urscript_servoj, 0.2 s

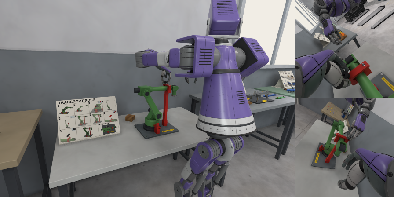R joints 58 54 -32 100 89 -84 -33, 453 -234 391, -2 -3 -100, 42 91 -3, 41, tips 15 19 124, 24 75 125, 6 75 126, -10 40 66. L joints 95 23 -83 71 112 -69 -53, 507 -4 393, 0 0 -100, 9 100 0, 23, tips 14 -26 125, 24 -63 126, 6 -66 126, -10 -43 56. Torso joints 526. Base. Camera -552 679 614, 86 -43 -29, -43 -90 4
servoj([1.0128, 0.9437, -0.5604, 1.7422, 1.5472, -1.4683, -0.5729]) # right
rq_move(146) # right
set_thumb([0.015, 0.019, 0.124]) # right
set_index([0.024, 0.075, 0.125]) # right
set_middle([0.006, 0.075, 0.126]) # right
set_ring([-0.010, 0.040, 0.066]) # right
servoj([1.6657, 0.4086, -1.4517, 1.2402, 1.9605, -1.1978, -0.9169]) # left
rq_move(194) # left
set_thumb([0.014, -0.026, 0.125]) # left
set_index([0.024, -0.063, 0.126]) # left
set_middle([0.006, -0.066, 0.126]) # left
set_ring([-0.010, -0.043, 0.056]) # left
set_torso([0.526])
set_base([0.000, 0.000, 0.0000])

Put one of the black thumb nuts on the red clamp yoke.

servoj([1.0128, 0.9438, -0.5605, 1.7430, 1.5468, -1.4681, -0.5723]) # right
rq_move(145) # right
set_ring([-0.010, 0.041, 0.065]) # right
servoj([1.6852, 0.4839, -1.4969, 1.4001, 1.8391, -1.0420, -0.5882]) # left
rq_move(184) # left
set_thumb([0.014, -0.024, 0.125]) # left
set_index([0.024, -0.066, 0.126]) # left
set_middle([0.006, -0.067, 0.125]) # left
set_base([0.000, 0.000, 0.0002])
